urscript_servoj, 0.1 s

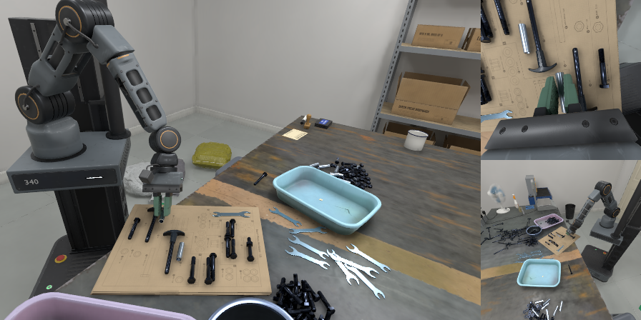R joints -56 36 114 121 -32 120, 382 326 65, 48 -9 -87, -20 -98 -1, 13. Torso joints 464. Camera 998 359 540, -85 24 -46, 24 97 6
servoj([-0.9785, 0.6266, 1.9878, 2.1060, -0.5525, 2.0944])
rq_move(220)
set_torso([0.464])

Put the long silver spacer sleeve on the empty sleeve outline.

servoj([-0.9783, 0.6563, 1.9912, 2.0584, -0.5360, 2.1504])
rq_move(255)
